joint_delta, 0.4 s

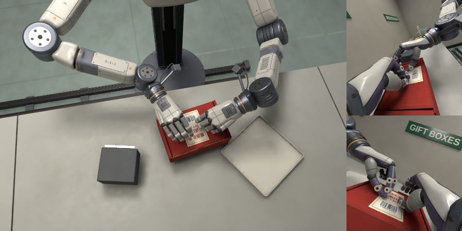R joints 80 42 -105 110 -18 -47 118, 627 -53 98, 58 41 -71, 73 12 67, 25, tips 16 28 123, 21 68 125, 4 68 126, -12 68 121, -28 71 110. L joints 48 22 -37 81 90 -62 -33, 602 -1 88, -4 -52 -85, -40 79 -46, 0, tips 16 -44 123, 24 -51 125, 6 -49 124, -11 -43 56, -22 -42 51. Torso joints 660. Base. Camera 873 -140 883, -36 6 -93, 18 98 -1

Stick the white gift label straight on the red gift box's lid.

R503472513437514537499505t499496501i500500501r500500500l500500500 L536474506413514481453500t500494497i498505498m500504498r500500500l500500500 B500500500
